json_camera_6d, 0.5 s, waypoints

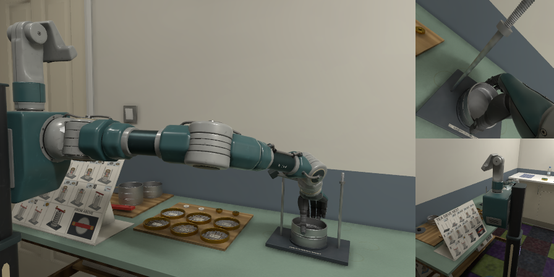R 308 265 896, 0 99 10, 47 -9 88, 96, tips 15 -11 123, 20 105 124, 4 105 126, -13 101 122, -28 100 105. Base. Camera 416, 2 -100 -10
{"arm": {"position": [0.308, 0.265, 0.896], "rotation": [-0.883, -0.049, 0.466, 0.469, -0.088, 0.879], "gripper": 0.096, "thumb": [0.015, -0.011, 0.123], "index": [0.020, 0.105, 0.124], "middle": [0.004, 0.105, 0.126], "ring": [-0.013, 0.101, 0.122], "little": [-0.028, 0.100, 0.105]}, "base": [0.000, 0.000, 0.000]}

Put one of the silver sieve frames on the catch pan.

{"arm": {"position": [0.309, 0.268, 0.897], "rotation": [-0.883, -0.049, 0.466, 0.469, -0.087, 0.879], "gripper": 0.085, "thumb": [0.013, 0.020, 0.127], "index": [0.019, 0.088, 0.128], "middle": [0.004, 0.094, 0.126], "ring": [-0.011, 0.094, 0.123], "little": [-0.028, 0.100, 0.105]}, "base": [0.000, 0.000, 0.000]}
